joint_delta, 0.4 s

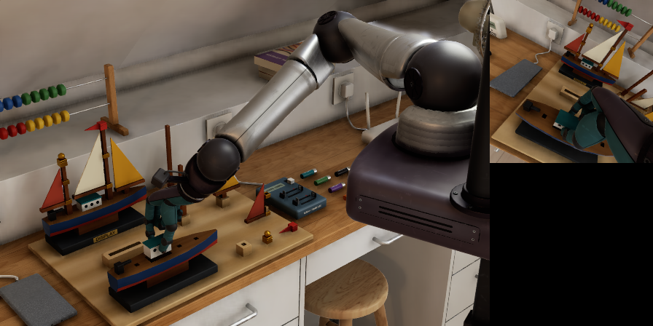R joints 37 95 60 108 30 -60 -60, 545 127 113, 7 25 -97, 96 -29 0, 11, tips 15 27 124, 15 63 126, 6 44 72, -10 41 64, -22 39 58. Torso joints 863. Base. Camera -260 1064 891, 48 -75 -45, -84 -54 -1

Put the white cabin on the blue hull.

R502502497498494504502496t500503500i500498499m500500500r500500500l500500500 B500500500
